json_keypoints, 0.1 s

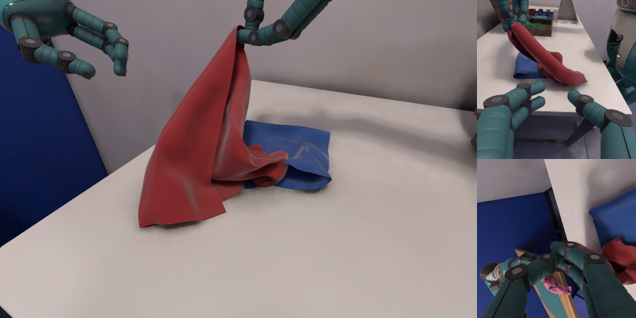R 490 167 157, 1 71 -71, -26 -68 -68, 0, tips 0 2 142, 12 0 146, -12 2 147. L 388 329 123, -2 -88 -47, -100 2 1, 30, tips 0 24 145, 12 -23 147, -12 -23 147. Base. Head 26 35. Camera 187 38 192, 73 36 -58, 44 -90 0
{"right": {"points": [488.8, 82.3, 242.0, 492.4, 173.9, 163.9, 487.3, 160.3, 150.2], "thumb": [0.0, 2.5, 142.3], "index": [11.5, 0.1, 145.9], "middle": [-11.5, 2.3, 147.4]}, "left": {"points": [390.6, 434.5, 179.8, 362.8, 329.3, 123.3, 412.6, 328.2, 122.9], "thumb": [0.0, 24.0, 145.2], "index": [11.5, -22.9, 146.6], "middle": [-11.5, -23.0, 146.6]}, "base": [0.0, 0.0, 0.000], "head": [0.451, 0.618]}

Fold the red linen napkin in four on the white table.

{"right": {"points": [493.1, 82.2, 240.0, 496.9, 173.8, 161.9, 491.7, 160.2, 148.2], "thumb": [0.0, 19.2, 131.7], "index": [11.5, -16.3, 136.3], "middle": [-11.5, -17.4, 136.1]}, "left": {"points": [390.4, 434.5, 178.7, 362.5, 329.3, 122.4, 412.3, 328.1, 121.9], "thumb": [0.0, 23.7, 145.2], "index": [11.5, -22.8, 146.7], "middle": [-11.5, -23.3, 146.1]}, "base": [-0.1, 0.0, 0.000]}
